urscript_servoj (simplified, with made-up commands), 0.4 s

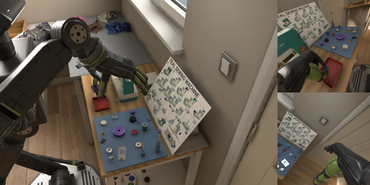R joints 8 118 32 111 -67 82 -146, 359 -335 511, 0 0 -100, 100 0 0, 96, tips 15 -12 123, 21 106 124, 4 106 125, -13 107 122, -28 104 102. L joints 25 74 -54 122 78 -37 7, 339 203 70, -21 -27 -94, -81 59 1, 6, tips 15 -33 125, 15 -62 125, 7 -45 63, -10 -43 56, -22 -41 51. Torso joints 423. Base. Camera 260 -835 930, 22 73 -64, 96 -30 -1
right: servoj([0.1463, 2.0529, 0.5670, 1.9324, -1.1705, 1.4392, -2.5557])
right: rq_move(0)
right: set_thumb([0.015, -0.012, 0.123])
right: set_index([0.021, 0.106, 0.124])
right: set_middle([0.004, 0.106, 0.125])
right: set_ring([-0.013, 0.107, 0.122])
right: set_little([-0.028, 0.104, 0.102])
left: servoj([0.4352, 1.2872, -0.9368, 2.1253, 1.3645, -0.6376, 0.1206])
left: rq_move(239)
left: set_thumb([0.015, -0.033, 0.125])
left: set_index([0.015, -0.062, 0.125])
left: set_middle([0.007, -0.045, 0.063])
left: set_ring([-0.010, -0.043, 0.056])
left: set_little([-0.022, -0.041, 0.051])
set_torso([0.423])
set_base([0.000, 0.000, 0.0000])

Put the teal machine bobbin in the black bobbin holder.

left: servoj([0.4054, 1.4331, -0.8577, 1.8842, 2.0224, -0.7880, -0.6684])
left: rq_move(255)
left: set_thumb([0.016, -0.041, 0.122])
left: set_index([0.016, -0.054, 0.123])
left: set_ring([-0.010, -0.044, 0.055])
left: set_little([-0.021, -0.041, 0.051])
set_base([0.000, 0.000, 0.0001])
